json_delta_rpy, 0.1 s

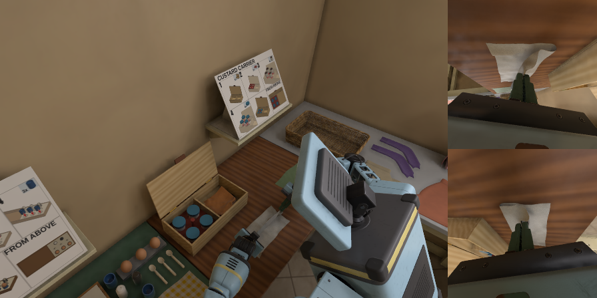R 431 -125 68, 27 41 -87, -95 0 -30, 2. L 436 91 65, 23 -67 -71, 95 1 30, 2. Base. Camera 82 678 1141, 51 -57 -65, -74 -67 0

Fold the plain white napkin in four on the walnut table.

{"right": {"position": {"x": -4.7, "y": 0.8, "z": -4.8}, "rotation": {"roll": 0.3, "pitch": -0.6, "yaw": -0.1}, "grip": 0.00}, "left": {"position": {"x": -4.1, "y": -0.1, "z": -5.1}, "rotation": {"roll": 0.2, "pitch": -0.7, "yaw": -0.4}, "grip": 0.05}}
